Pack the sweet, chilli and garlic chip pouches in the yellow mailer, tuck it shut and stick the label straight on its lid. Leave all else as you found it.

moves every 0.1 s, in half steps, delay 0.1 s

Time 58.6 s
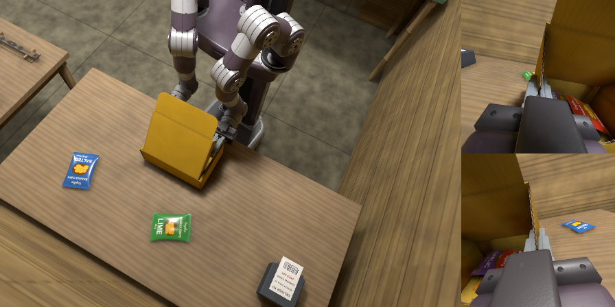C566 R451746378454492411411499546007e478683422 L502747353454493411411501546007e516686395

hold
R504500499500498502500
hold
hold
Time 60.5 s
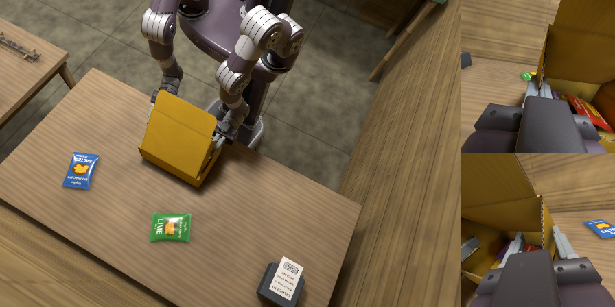C566 R455742377484504401401500516058e458671427 L502747353451492413413502549006e518686394

R536514603498438491500
R518490583505440495500
R490454541518444502500
R467428502531452508500
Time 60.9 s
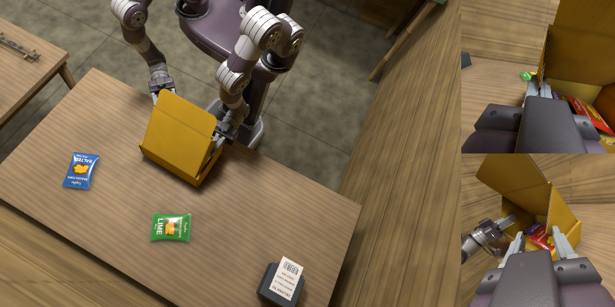C566 R461744394527505404404507474057e434673444 L501747353451492413413502549006e518686394

R458418477534460513500
R455416462531464516500
R456416456529466520500
R461418451524466525500
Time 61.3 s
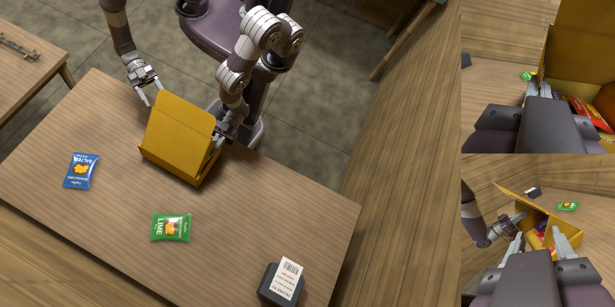C566 R453728393556528422418510444057e433645448 L501747353451492413413502549006e518686394

R470418445521464529500
R494424438518464532500
R526438434513468535500
R558456434511476535500
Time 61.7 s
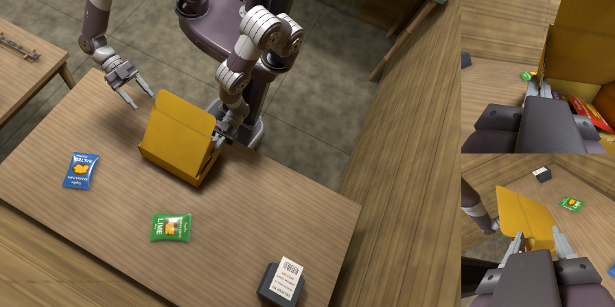C566 R447713383565549442431506428057e441628445 L501747353451492413413502549006e518686394

R580472438508486532500
R593486445504492529500
R599494453503492527500
R600502459501488527500
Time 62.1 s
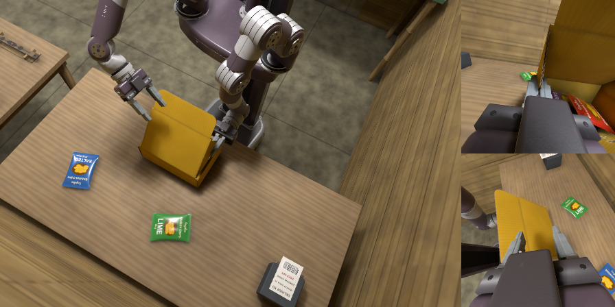C566 R460705369559568456442497419057e456621440 L501747353451492413413502549006e518686394

R599506463496484528500
R587516481495486525500
R567528509496490518500
R544540533496496507500
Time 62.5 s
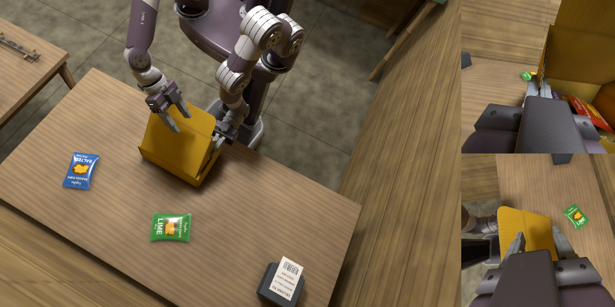C566 R483706360546579461453485413057e469618437 L502747353451492413413502549006e518686394

R528546542495498503500
R517554538495500503500
R513566529495500503500
R507570516495500503500
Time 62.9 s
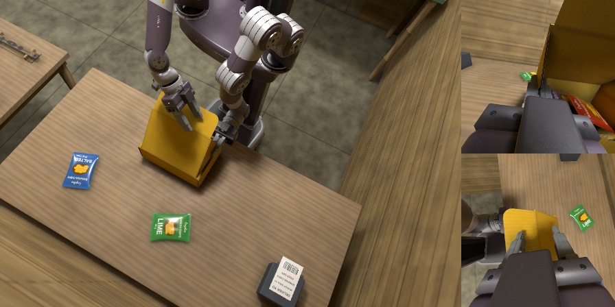C566 R490715367543580459455480413057e473619438 L502747353451491413413503549006e518686394

R502570502493498503500
R492564488493500503500
R483552472493500503500
R485530474
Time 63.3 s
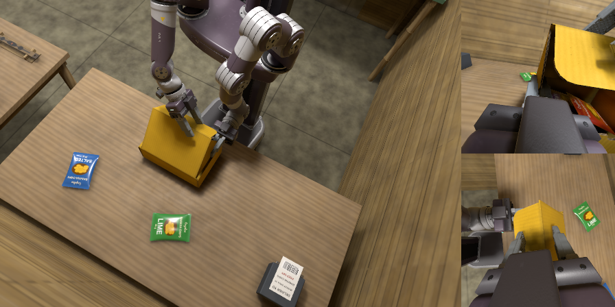C566 R490728367542579456456475414058e472628434 L502747353451491413413503549006e518686394

R496506497
R509488518500502500500
R513482525502502500500
R510484522
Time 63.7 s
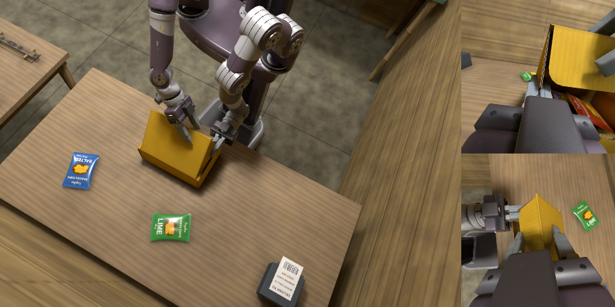C566 R489731365541579455456474414059e472630433 L502747353451492413413502549006e518686394

R505492513502498498500
hold
hold
R502500502500500500500
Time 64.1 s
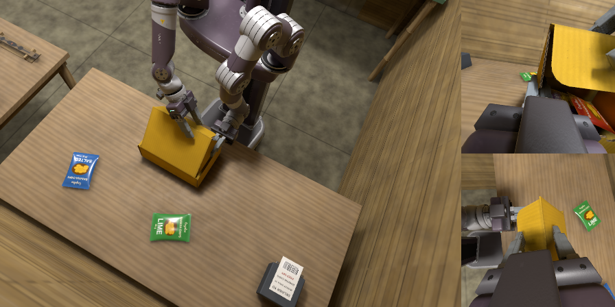C566 R490729368542579456456475414059e472628434 L502747353451491413413502549006e518686394

L500498500500500500540
L500498500500500500540
L500498500500498500540
R500500502 L502498500500498500540
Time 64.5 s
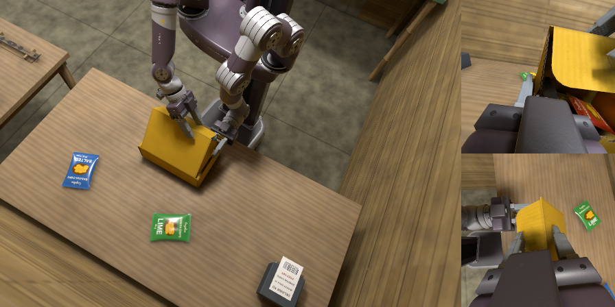C566 R490729368542579456456475414058e472628434 L502747353451491413413502549039e519686394

L502498502500500500540
L502498502500500500513
hold
hold
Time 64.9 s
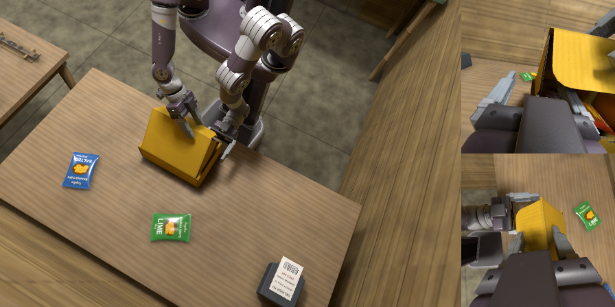C566 R490729368542579456456475414058e472628434 L502747353451491413413502549090e518686394

R497500505500502500500 L501502504508516500500
R492500509 L504506509518532500500
R490500510500504500500 L507508514528544502500
R492500511 L509508516532552502500
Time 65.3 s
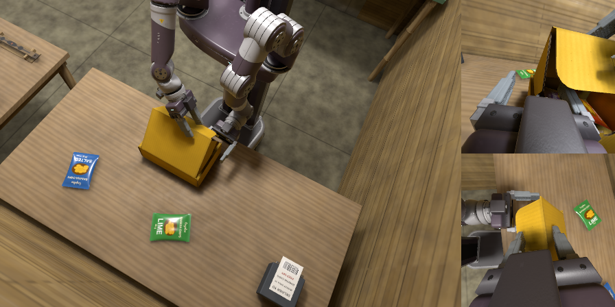C566 R489729368542579456456475414058e472628435 L502747353445495416416500555090e524684388

R495500507 L509506516532558504500
R497500504500502500500 L513504519530560502500
L518504520529562500500
L530502524523560496500
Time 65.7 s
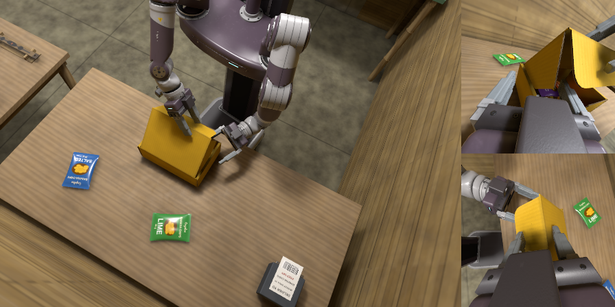C566 R488729370541579455454475415058e471628436 L504749356417511446445482582090e552677374

L553498531507550487500
L570488538490536480500
L562460539486512479500
L538432532494494480500
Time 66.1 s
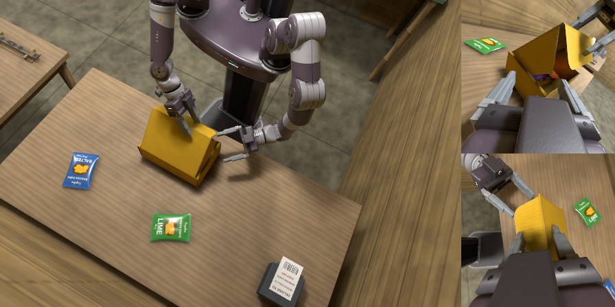C566 R488729370541579455454476415058e471628436 L515749362405521478473480594090e571669372

R500498502500500500500 L502414511516500483500
L475412485535516487500
R498500502 L465428452531534488500
L466450424513548486500
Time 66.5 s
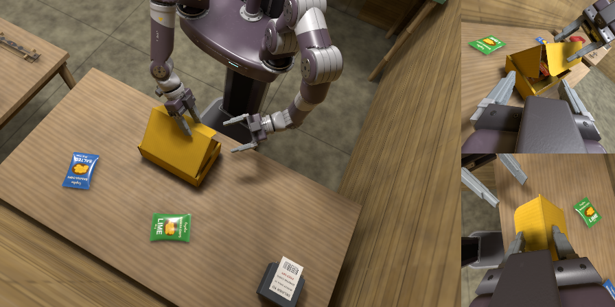C566 R488729370541579455454476415058e471628436 L517733365408535482473475593090e570646378

L468472408494554489500
L464488405482552490500
L453500409473546493500
L440506414470540496500
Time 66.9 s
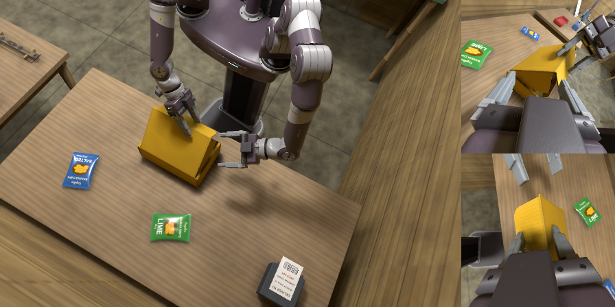C566 R488729370541579455454476415058e471627436 L511727347411544515505476597090e560641369

L425512426470532496500
L412516440472522496500
L402522452472514496500
L397530463474508497500
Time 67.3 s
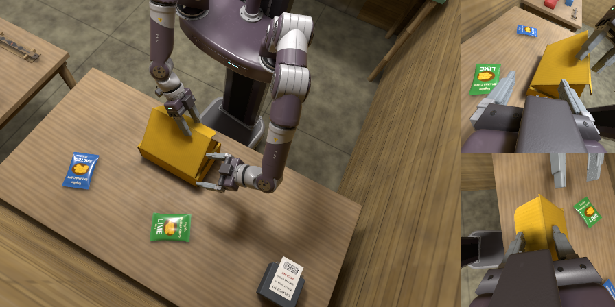C566 R488729370541579455454476415058e471627436 L498729332418551527527492596090e549650361

L399540476475506493500
L403552485476506487500
L415568497474508478500
L431584509473510470500
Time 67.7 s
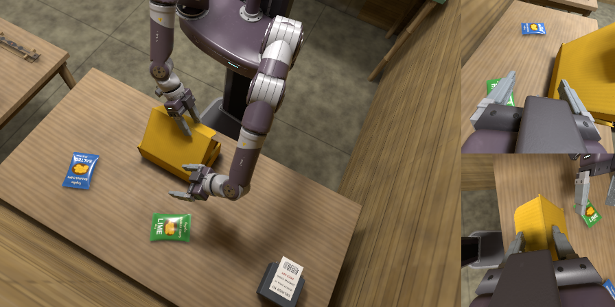C566 R488729370541579455454476415058e471627436 L478736324423559524535507594090e535659360

L453588519476512467500
Re499502496 L474582527482512470500e453536521
L494556531487506481500
L508530530
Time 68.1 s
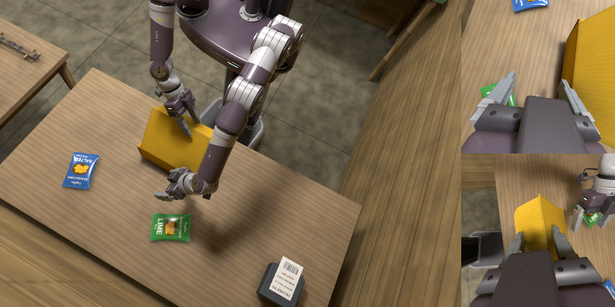C566 R488729370541579455454476415058e471627436 L464755326441579519546513588090e523667363

L512510521
hold
hold
hold
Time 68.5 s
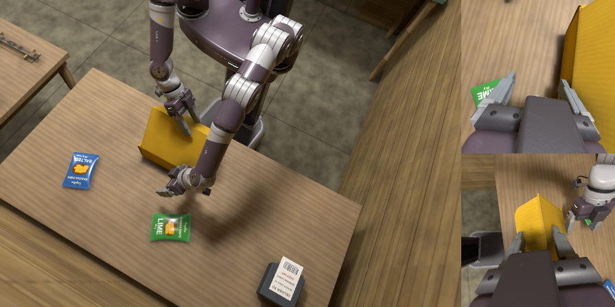C566 R488729370541579455454476415058e471627436 L465759330444581517547514587089e522666365

R494514499496498501500
R491528496493496505500
R494536501486498509500
R501536506477500512500
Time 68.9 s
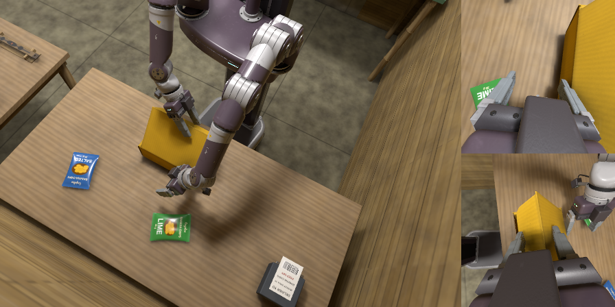C566 R487732369541579454455474415058e471630435 L465759330444581517547514587089e522666365

R505538515471500514500
R508540520468500516500
R510542520470500516500
R509538518474500515500
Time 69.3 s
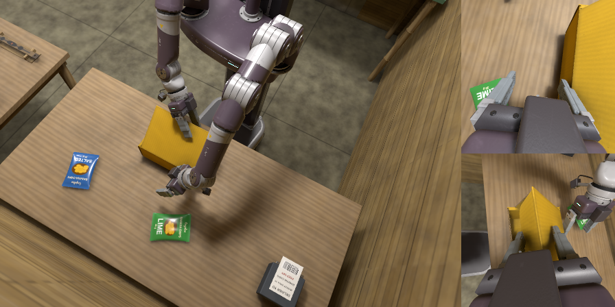C566 R487739371535573442458457420058e474639442 L465759330444581517547514587089e522666365

R507530516490500508500e508530510
R507522516507502497500
R507516516523500488500
R507512514530500484500
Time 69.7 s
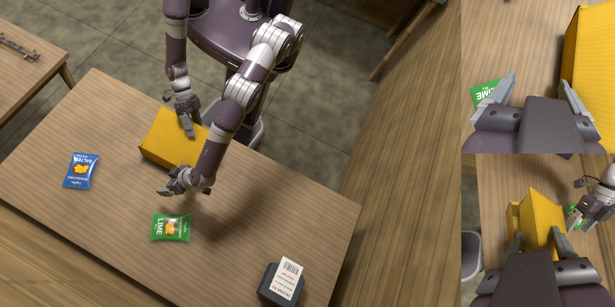C566 R489745374530568432462443427059e476646445 L465759330444581517547514587090e522666365

R506508511534500482500
R504508509534500482500
R502510509534500482500
R503512507536500483500
